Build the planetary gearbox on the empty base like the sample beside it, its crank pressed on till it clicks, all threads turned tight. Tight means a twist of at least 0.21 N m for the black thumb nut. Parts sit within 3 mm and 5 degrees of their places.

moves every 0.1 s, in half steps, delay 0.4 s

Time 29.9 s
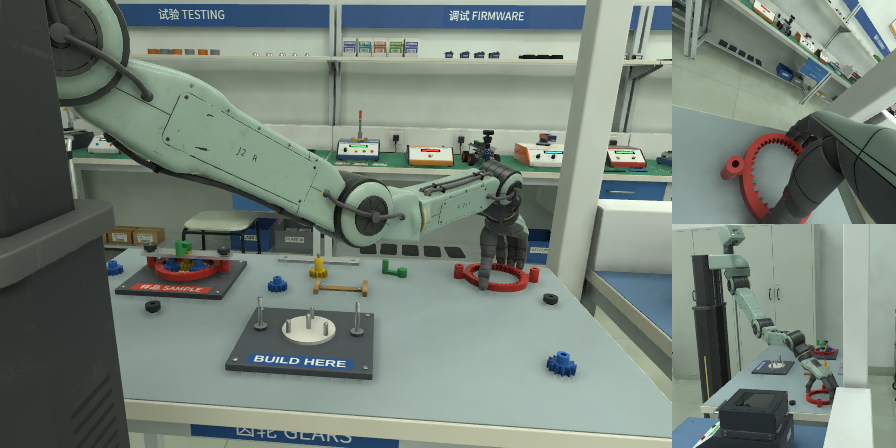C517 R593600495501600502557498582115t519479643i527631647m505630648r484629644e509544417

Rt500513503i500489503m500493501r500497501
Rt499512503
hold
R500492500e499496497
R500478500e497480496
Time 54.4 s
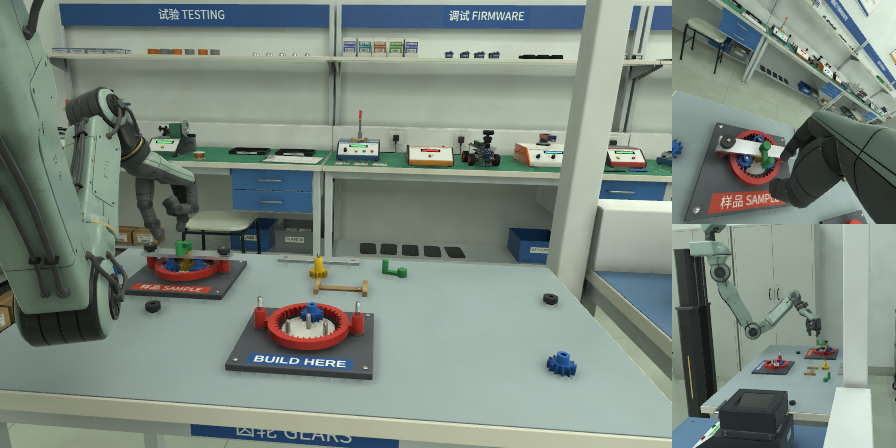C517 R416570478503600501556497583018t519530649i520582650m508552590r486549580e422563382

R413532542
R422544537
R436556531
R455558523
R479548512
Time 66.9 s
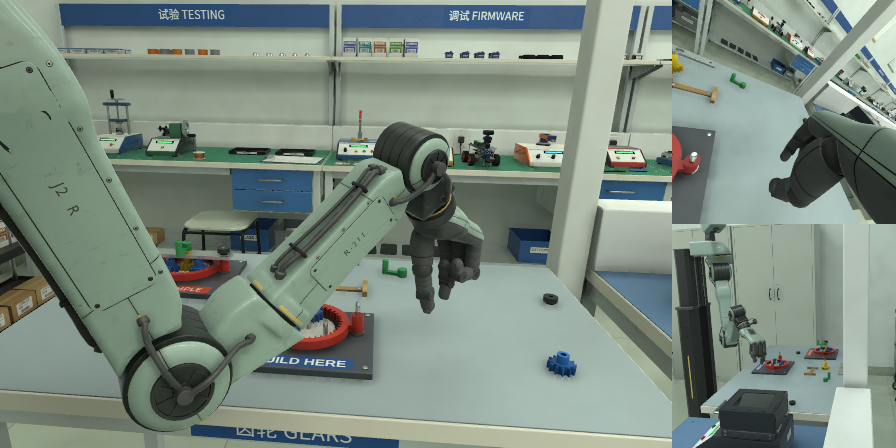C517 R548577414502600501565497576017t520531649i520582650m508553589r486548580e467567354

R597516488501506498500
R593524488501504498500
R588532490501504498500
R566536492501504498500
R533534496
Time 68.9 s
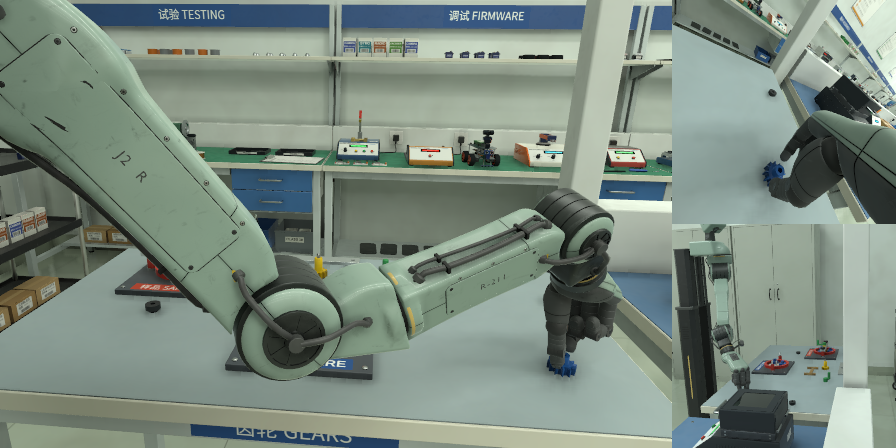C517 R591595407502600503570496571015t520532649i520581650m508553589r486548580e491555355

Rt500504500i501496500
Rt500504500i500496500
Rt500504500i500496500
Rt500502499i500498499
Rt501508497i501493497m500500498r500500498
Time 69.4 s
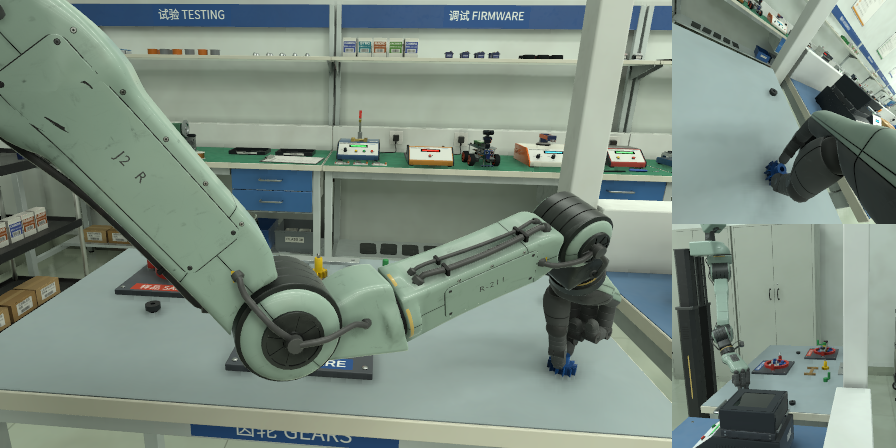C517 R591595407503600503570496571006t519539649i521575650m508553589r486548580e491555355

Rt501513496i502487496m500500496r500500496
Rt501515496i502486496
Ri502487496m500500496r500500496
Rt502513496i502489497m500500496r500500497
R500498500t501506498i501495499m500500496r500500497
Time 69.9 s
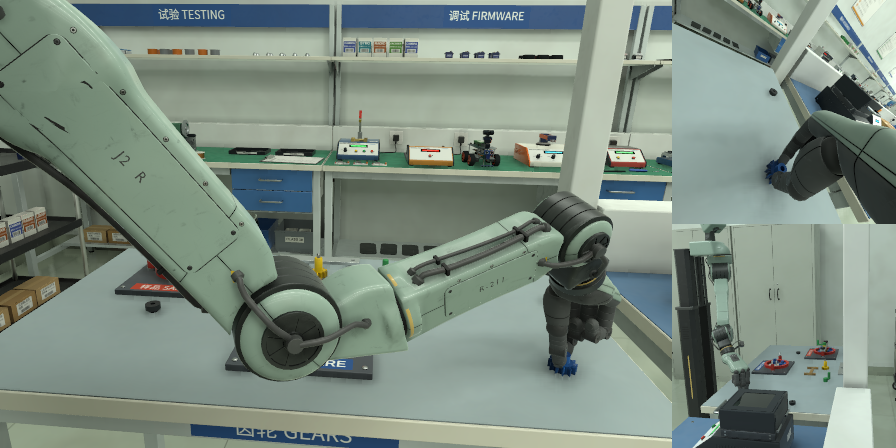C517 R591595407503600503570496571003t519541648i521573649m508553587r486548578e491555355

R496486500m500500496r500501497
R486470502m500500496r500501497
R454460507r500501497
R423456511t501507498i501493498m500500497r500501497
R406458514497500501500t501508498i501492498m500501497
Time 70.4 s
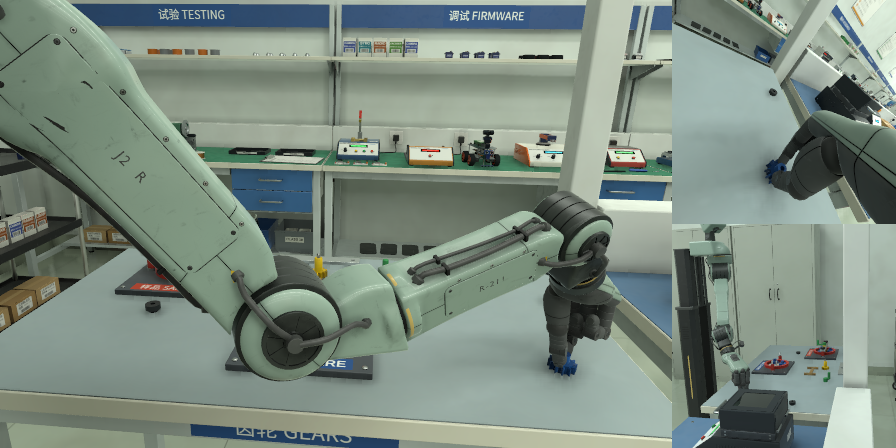C517 R591594407503600503570496571003t519541648i521573650m508553581r486549573e491555355

R399462515t501510497i501491497r500501498
R398466517t501511497i501489497r500501498
R396470516499498502500t502513496i502488496r500501499
R395472515t501515496i502487496r500501499
R395474515t501515495
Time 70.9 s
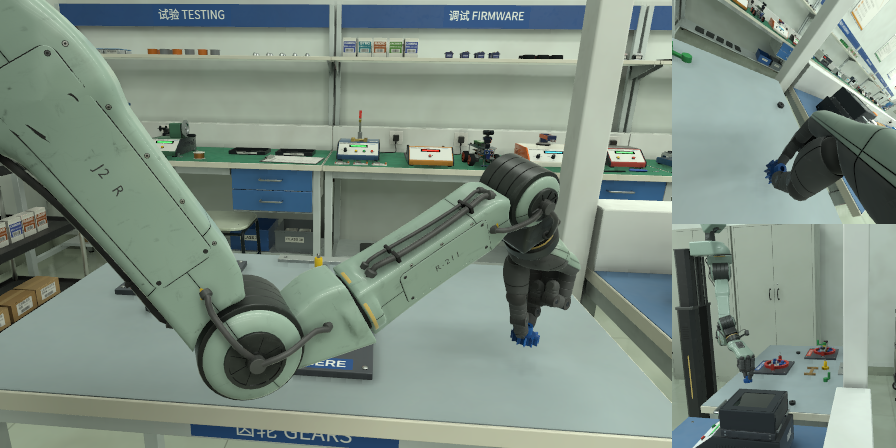C517 R571583411503600502571496571003t519541648i521573650m509554576r486550569e478562355

R396476516t501516495i502486495
R396480516
R394484517497498501500
R392488516
R392496516
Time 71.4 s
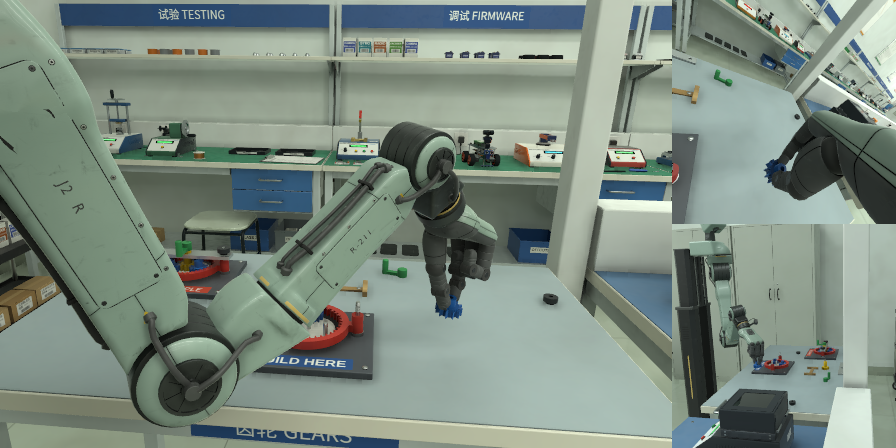C517 R542575416504600502570496571003t519541648i521572650m509554576r486552567e462569354

R392504516
R401522516
R416540512
R445544507499500502500
R476538504
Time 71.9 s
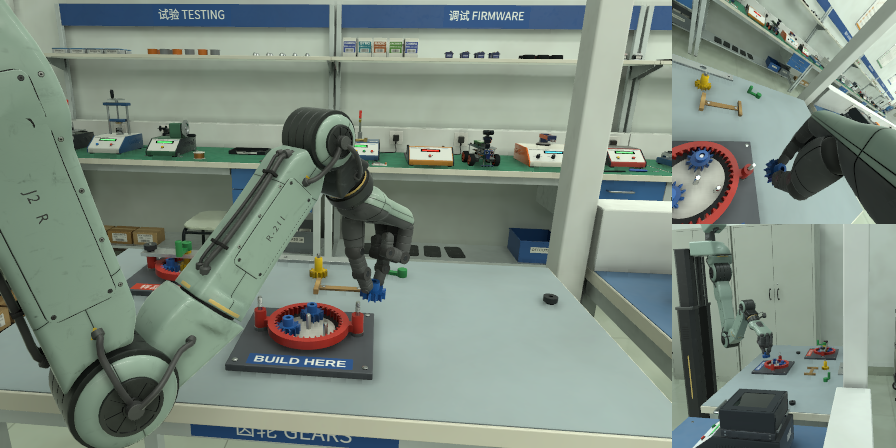C517 R513573421504600501570496572003t519541649i521572650m509554576r486552567e447572349

R493526501t502513496i502489497
R500516500t501508498i501493498
R500510500t501507498i501495498
Ri501494498r500500501
hold
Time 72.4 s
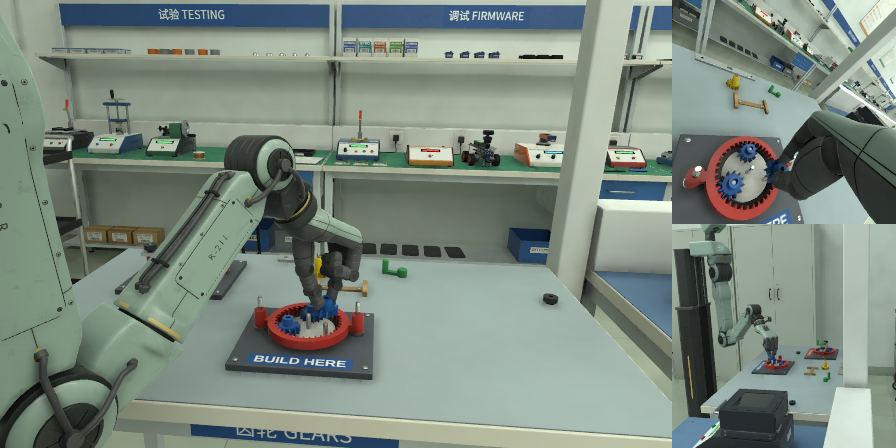C517 R500582423504600500570497572003t519541649i521572650m509554576r486552567e437573341

R500500500m500500501
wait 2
R500502500496494498500
R497502501495488496500
R497502501494486495500
R498504499494486495500
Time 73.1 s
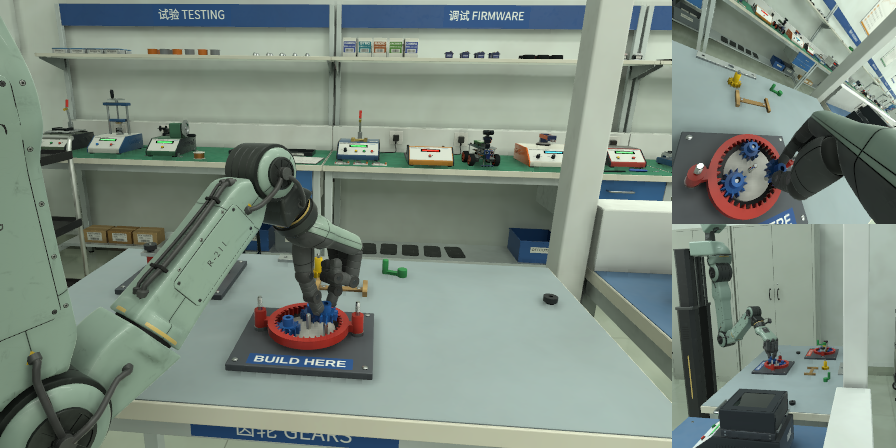C517 R500584423503600500570497572003t520541648i521573650m509554577r486552568e437573340

hold
R500504500
R500506500500500500500
R498508499
R500508500
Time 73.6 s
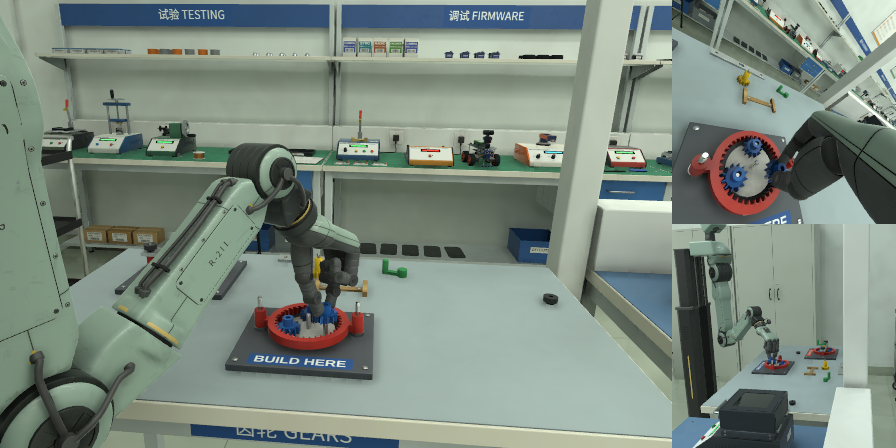C517 R500584423507600496562498579003t520541648i521573650m509554577r486552568e437573340

R500506500
R500504500
R500502500
hold
hold
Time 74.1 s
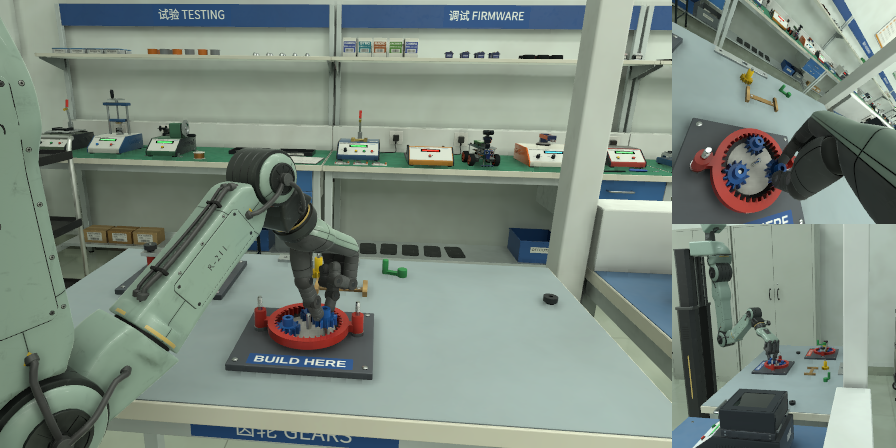C517 R500586423507600496562498579003t520541648i521573650m509554577r486552568e436573339

R502500501500506500500
R501502503500512500500
R499510502500510500500
R500516500
R500516500
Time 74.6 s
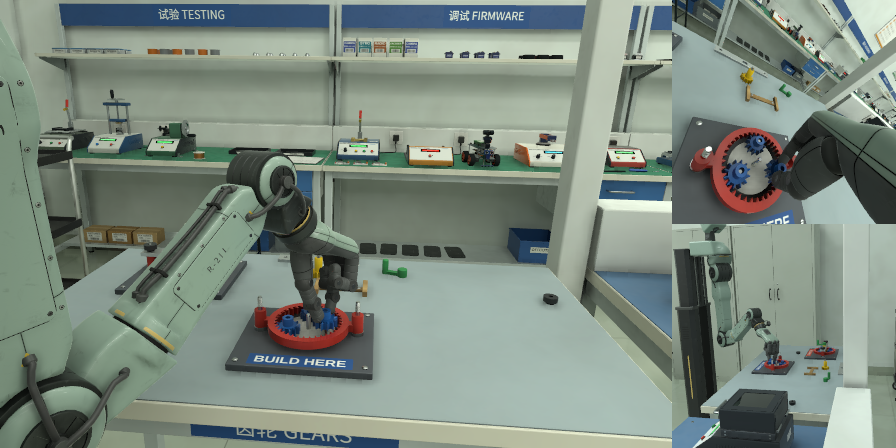C517 R500587423507600496563498578003t520541648i521573650m509554577r486552568e436574339

R500514500
R500512500
R500508500
hold
hold
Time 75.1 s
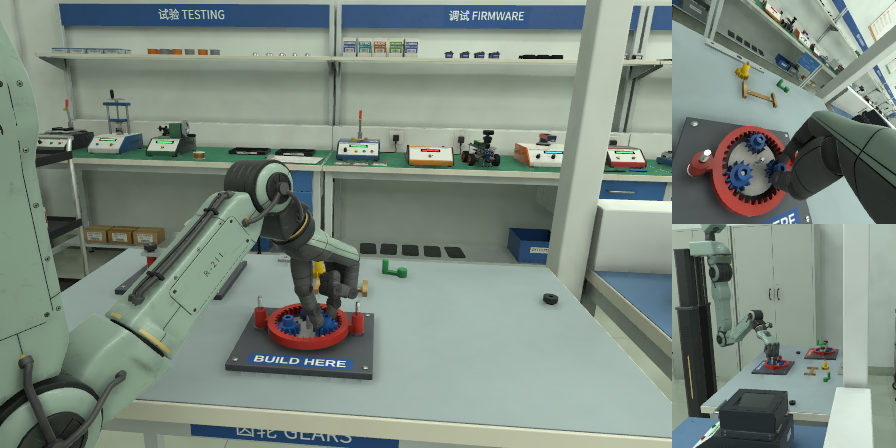C517 R500590423507600496567498575003t520541648i521573650m509554577r486552568e435574338

Rt500503499i500497499
R500500500t500499500i500499500
Ri500501500
Rt500499500
Rt500499500i500501500
Rt500499500i500501500
Rt500495500i499505500
Rt500493500i499507500m500498504r500498505
Ri499505500m500499504r500499506
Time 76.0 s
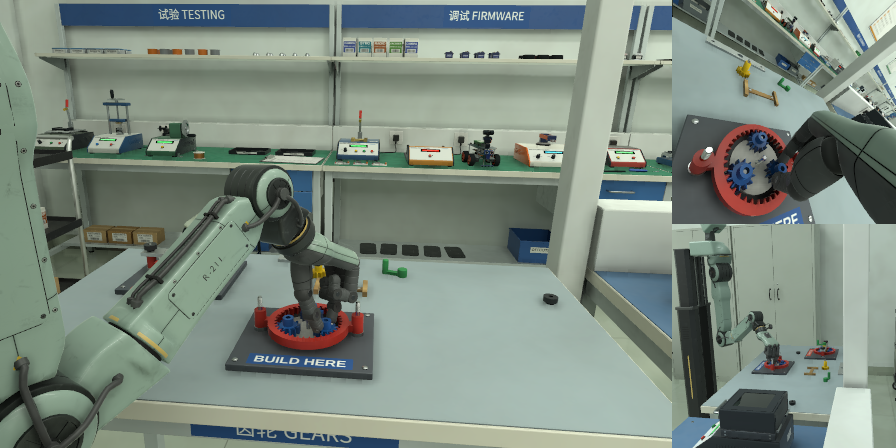C517 R500591423507600496566498575006t519539649i521575650m509554577r486552568e435574337

Rt500496500m499499509r500499506
Rr500499506
Rm500501505r500498505
R500498500m500500503r500499504
Rm500500503r500499502
hold
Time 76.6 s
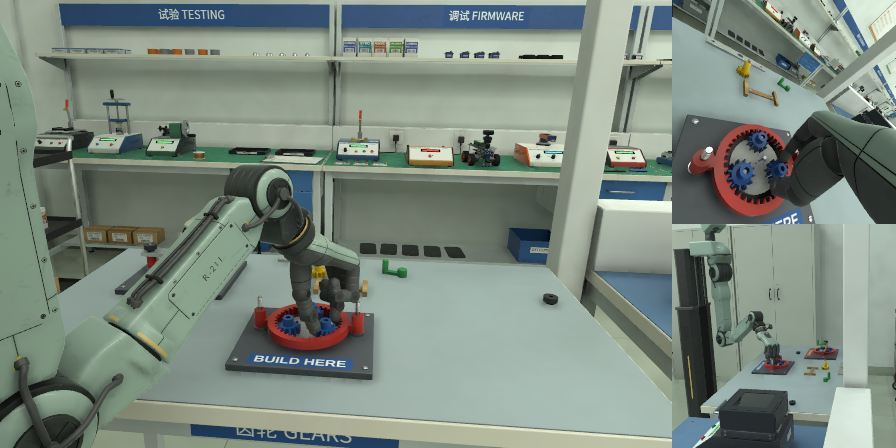C517 R500591423507600496566498575015t519532649i520581650m508552584r486550574e435574337

Rm500500502r500500501
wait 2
R500484504
R497470514
R495466547500498500500
R495466578501496503500t501498500i500501500
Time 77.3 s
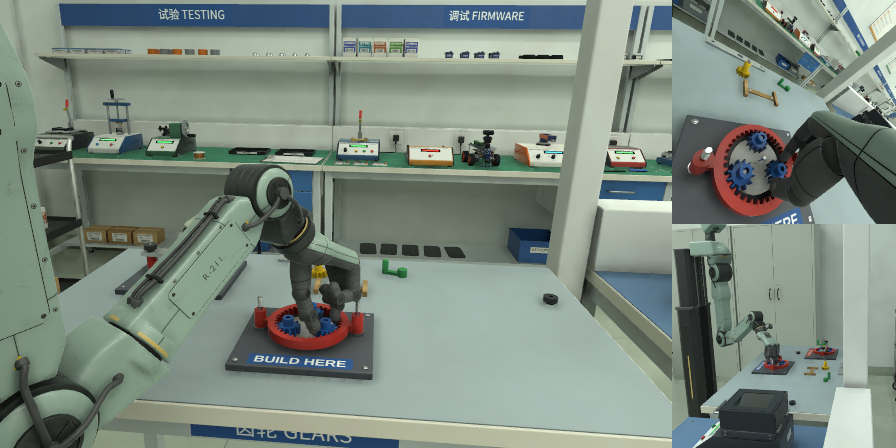C517 R500591423507600496566498575016t519532649i520581650m508552589r486549580e435574337

R493472597500494504500
R490480602501494503500
R489484604503496504500
R490488602503496504500
R492490603503494504500
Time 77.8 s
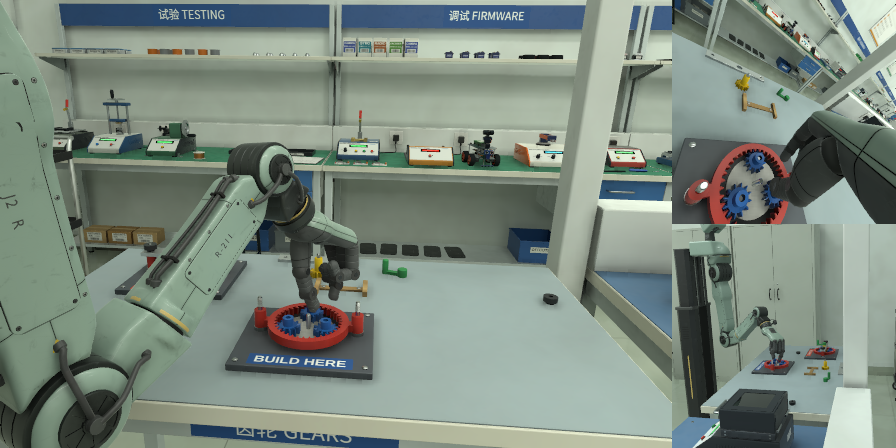C517 R499583435506600496565499576017t519531649i520582650m508552589r486549580e444572352

R491494605505494504500
R491498605505496504500
R492500603504494502500
R493504601504494502500
R493510592504496502500
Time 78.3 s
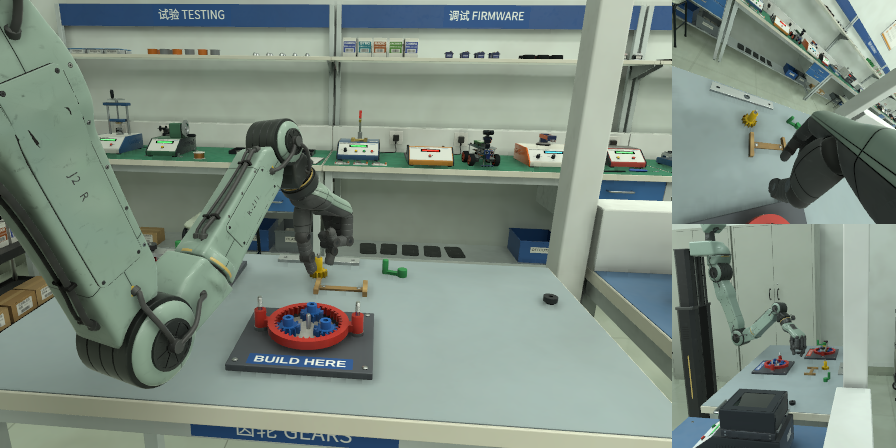C517 R497579464503600497561500579018t520530649i520582650m508552590r486549580e451566374

R493514568504498502500
R498516541504498502500
R500514518
R501510503
hold
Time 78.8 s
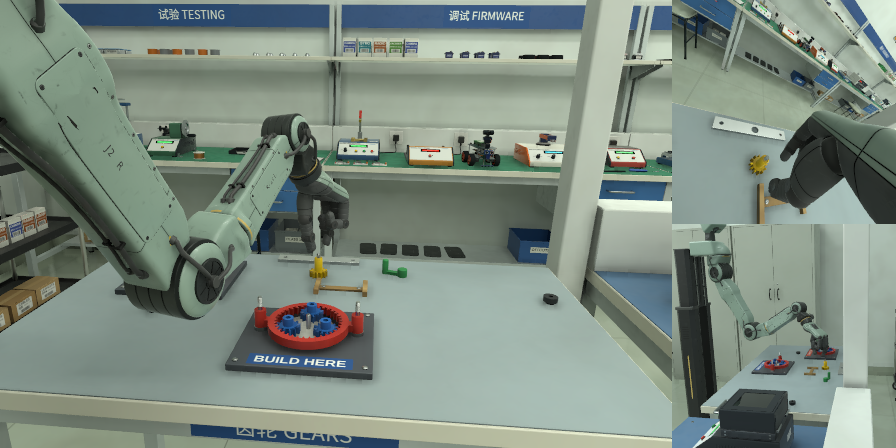C517 R495581491500600498557501582018t520530649i520582650m508552590r486549580e455556391

hold
hold
R501508498
R499516497
R498526499
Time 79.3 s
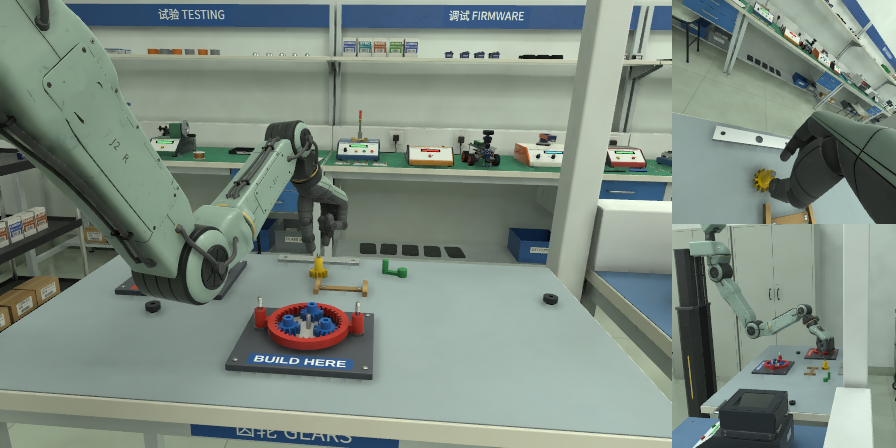C517 R495583495500600500557500582018t520530649i520582650m508552590r486549580e455556392

R498532499
R500530500
R500522500t500502500i500499500
R500512500t500505500i500496500
R499508497
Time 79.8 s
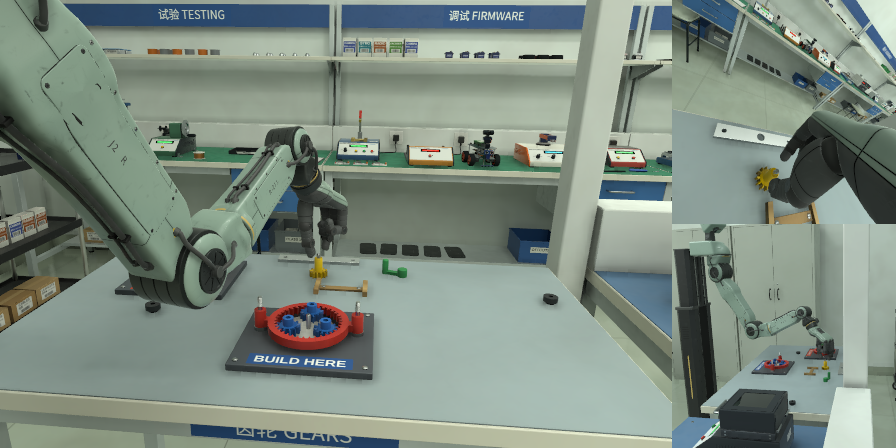C517 R495588495500600500557500582018t520530649i520582650m508552590r486549580e454557390

Rt499504500i500495500
R500500500t499504500i500495500
Ri500495500
Rt500504500i501495500
Rt500504500i500495500
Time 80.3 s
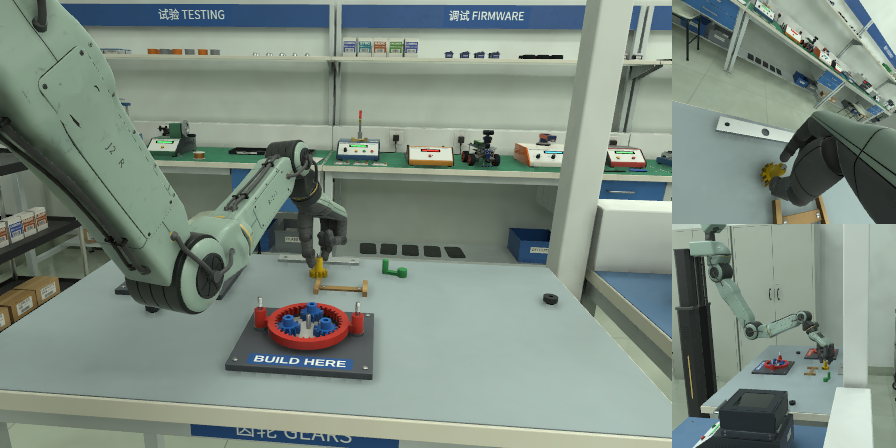C517 R495592495500600500557500582012t520534649i521579650m508552590r486549580e454558389

Rt500504500i500495500
Rt500502499i500497499
Rt501508497i501492497m500500497r500500497
Rt501514495i502487495m500499496r500500496
Rt502515495i503486495
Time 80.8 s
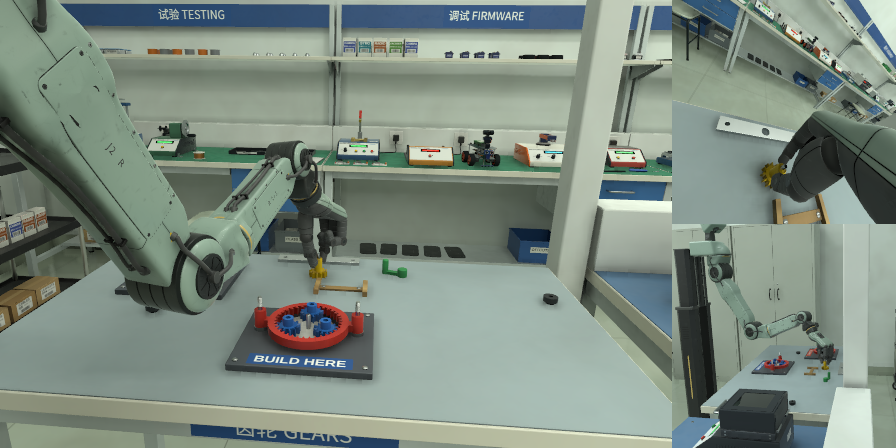C517 R495592495500600500557500582005t519538649i521573651m508552590r486549580e454558389

Rm500500496r500500497
Rt502514496m500500496r500500497
R500498500m500500496r500500497
R501486498i501486495m500500496r500501497
R500470491m500500496r500501497
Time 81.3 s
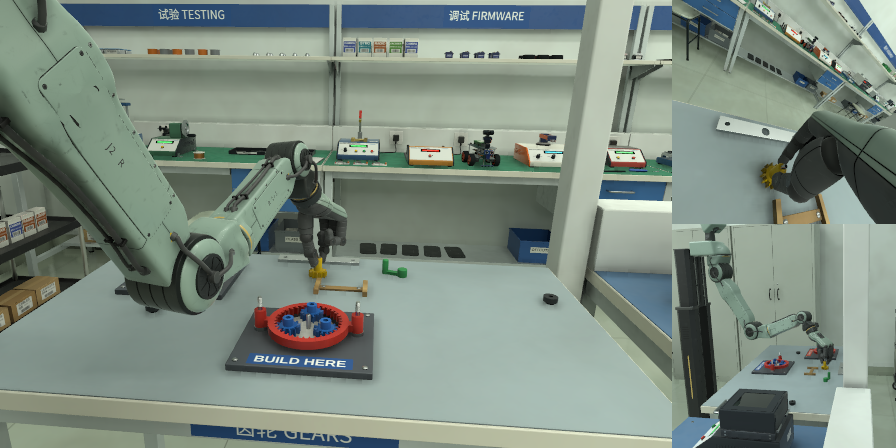C517 R495592495500600500557500582002t519540648i522571650m508552586r486549576e454558389

R500458464500502500500
R501452434500504500500m500500497r500501497
R500456413500504500500
R500464404500504500500m500501498r500501497
R501472402497506501500
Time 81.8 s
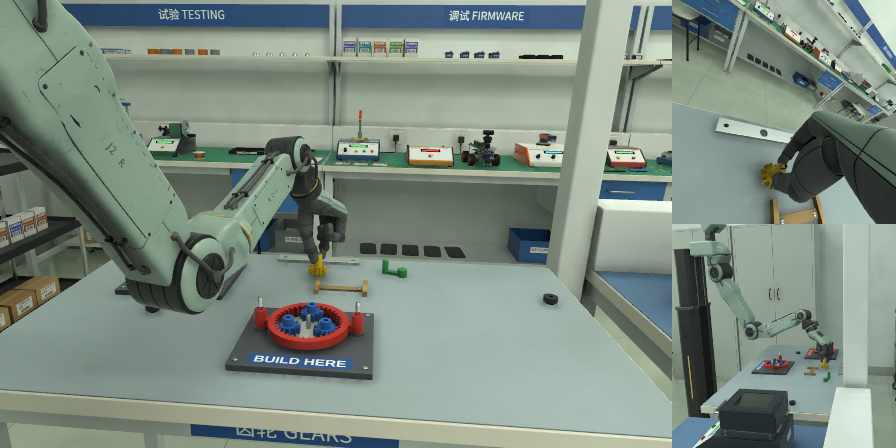C517 R495588493500600500557500582002t519540648i521571650m508552579r486550571e454559388

R502478401497506501500
R501482398497504501500m500501499r500501499
R501484398497504501500
R501486398497506501500
R501492398497506501500
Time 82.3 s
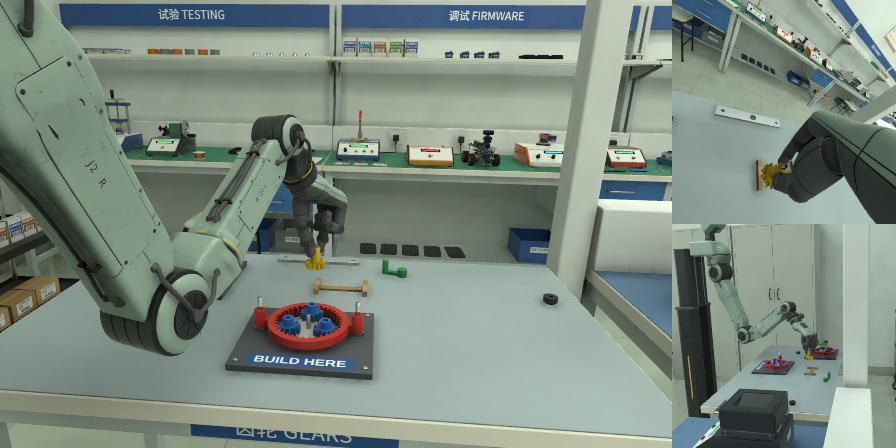C517 R495577469500600501561499579003t519540648i521571650m508553577r486551568e450566372

R502502401498506499500
R501510407
R500516436497502501500
R502520465497502501500
R502520487
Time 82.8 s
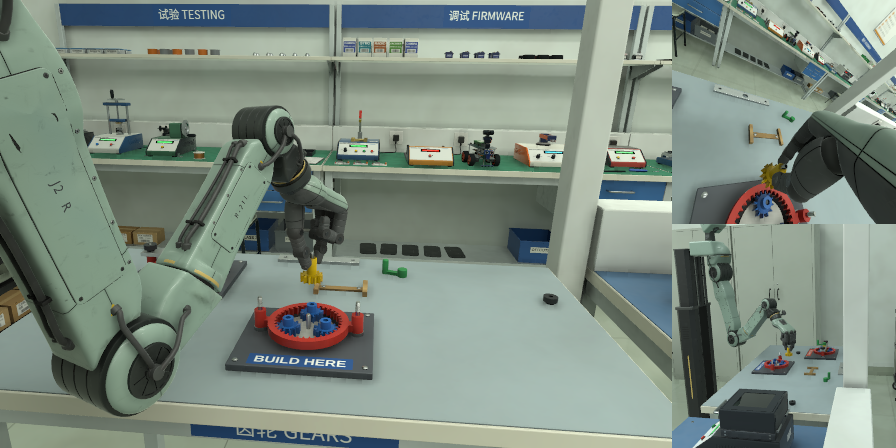C517 R494574441500600501565499576003t519540648i521571650m508554576r486552567e444572354

R502516496
R500508500
R500504500
hold
hold
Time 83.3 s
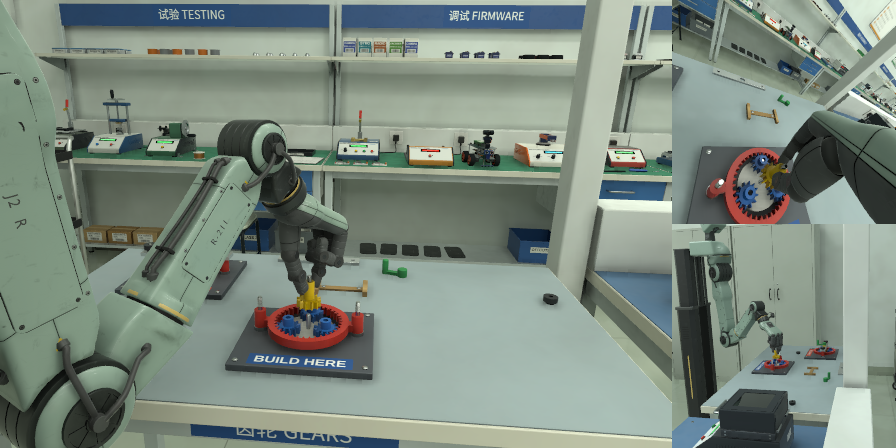C517 R494578428500600500566500575003t519540648i521571650m508554576r486552567e440573345

hold
R499504497503498499500
R499506497504496497500
R499508497
R498508499
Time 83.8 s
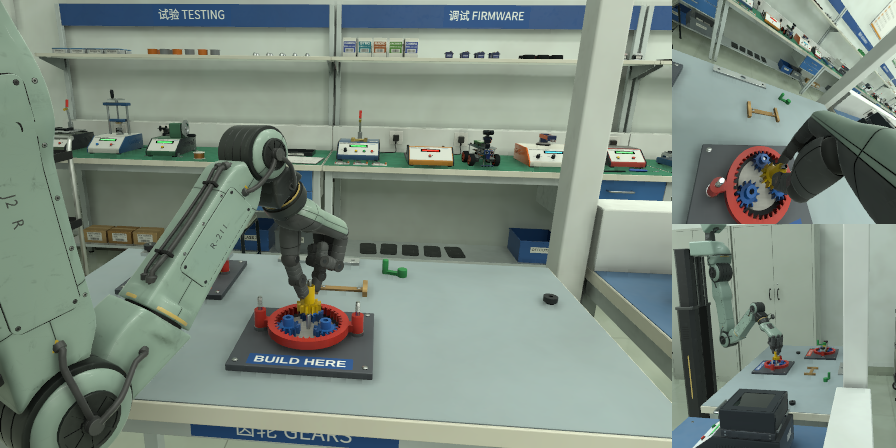C517 R494579428500600500566500575003t519540648i521571650m508554576r486552567e440573345

R499508502t503514496
R500506500
R500506500
hold
hold
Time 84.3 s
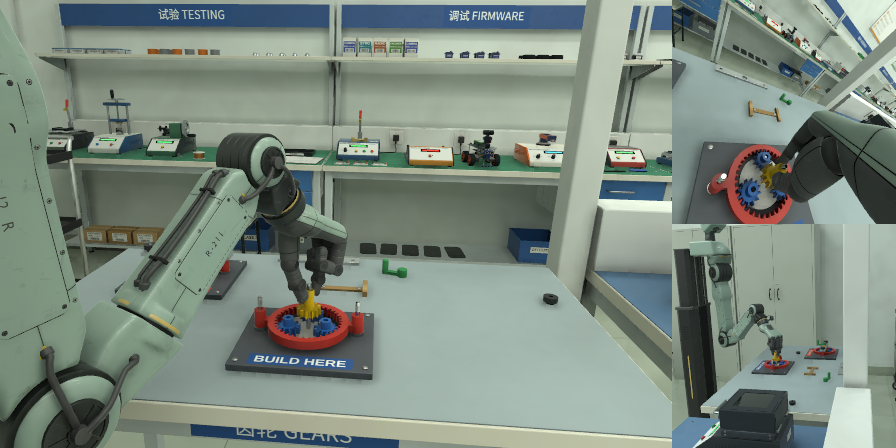C517 R494581428501600502565498576003t519540648i521571650m508554576r486552567e438573342

R500500500
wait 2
R500506500
R500514500
R500518500
R500518500
R500516500
